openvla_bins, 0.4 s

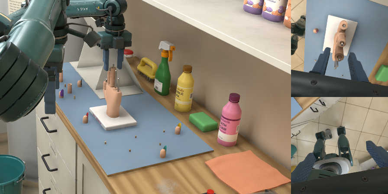R -196 -4 888, -7 90 42, 12 43 -89, 110. L -113 -107 1456, -8 90 42, 88 -14 45, 39. Base. Camera 735, 7 -90 -42

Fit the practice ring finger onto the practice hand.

128 128 128 128 128 128 255 93 100 174 128 128 128 91 128 128 128
